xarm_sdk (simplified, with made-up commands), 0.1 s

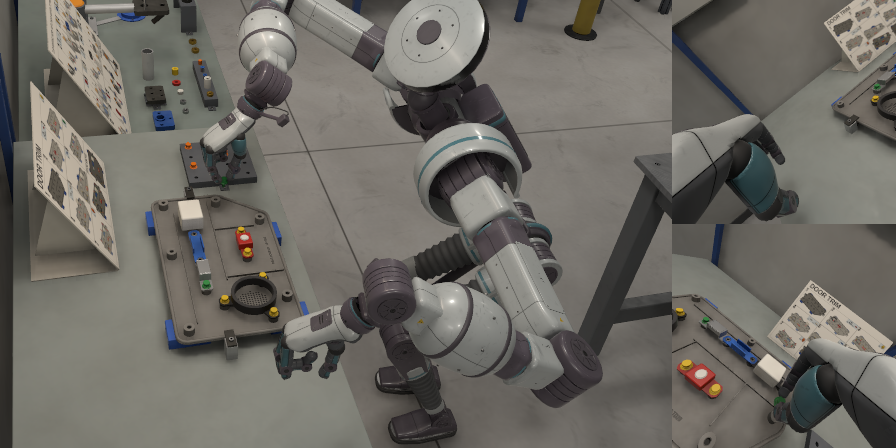R 639 14 145, -1 -1 -100, 96 28 -1, 2, tips 21 41 153, 24 71 155, 9 55 80. L 518 664 194, 1 -1 -100, -100 2 -1, 29, tips 22 -24 153, 22 -93 155, 9 -54 92. Base. Camera 717 1616 1348, -17 -75 -64, -98 14 10
right.set_servo_cartesian([639.4, 14.4, 145.3, -179.4, 0.4, 106.2])
right.set_gripper_position(12)
right.move_thumb(21.4, 41.2, 153.2)
right.move_index(24.2, 71.3, 155.0)
right.move_middle(8.7, 55.2, 79.5)
left.set_servo_cartesian([518.2, 664.4, 193.5, -179.5, -0.5, -91.4])
left.set_gripper_position(207)
left.move_thumb(21.6, -24.0, 153.1)
left.move_index(21.6, -92.5, 154.8)
left.move_middle(8.8, -54.2, 92.4)
base.move(0.0, 0.0, 0.0)

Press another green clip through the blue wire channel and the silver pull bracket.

right.set_servo_cartesian([655.7, 69.9, 144.5, -179.9, 0.1, 104.9])
right.set_gripper_position(2)
right.move_thumb(22.3, 47.7, 150.6)
right.move_index(25.1, 65.1, 152.8)
right.move_middle(8.7, 55.2, 79.4)
left.set_servo_cartesian([518.3, 664.5, 193.7, -179.4, -0.7, -91.4])
left.move_thumb(21.3, -23.7, 153.1)
left.move_index(21.6, -92.1, 154.1)
left.move_middle(8.8, -54.3, 92.6)
base.move(0.0, 0.1, 0.0)
